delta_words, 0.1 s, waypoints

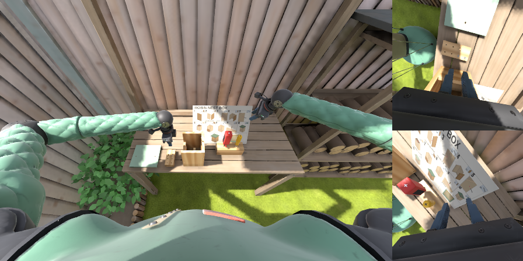R 347 579 564, -24 90 36, 46 -22 86, 40. L -161 693 440, 0 100 -4, 0 4 100, 20. Base. Head 0 52. Camera 1643, 0 79 61, 100 0 0

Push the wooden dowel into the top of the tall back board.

R right 0 tipaway 0 L left 38 down 60 near 3 tipaway 2 B500500500
